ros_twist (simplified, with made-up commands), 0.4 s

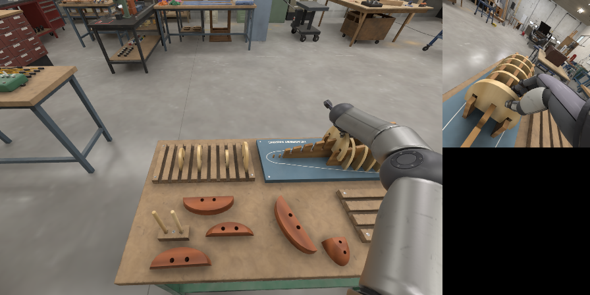R 634 -505 175, 33 -13 -94, -2 -99 13, 7, tips 13 29 105, 21 49 106, 5 49 105, -9 36 47. Base. Camera 132 -5 648, 69 -2 -72, -3 -100 0

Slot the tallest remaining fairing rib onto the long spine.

twist: {linear: {x: 0.001, y: 0.000, z: -0.020}, angular: {x: 0.00, y: 0.00, z: 0.00}}
gripper: {position: 0.000}
thumb: {thumb_x: 0.000, thumb_y: 0.000, thumb_z: 0.000}
index: {index_x: 0.000, index_y: 0.000, index_z: 0.000}
middle: {middle_x: 0.000, middle_y: 0.000, middle_z: 0.000}
ring: {ring_x: 0.000, ring_y: 0.000, ring_z: 0.000}
cmd_vel: {linear: {x: 0.000, y: 0.000}, angular: {z: 0.000}}
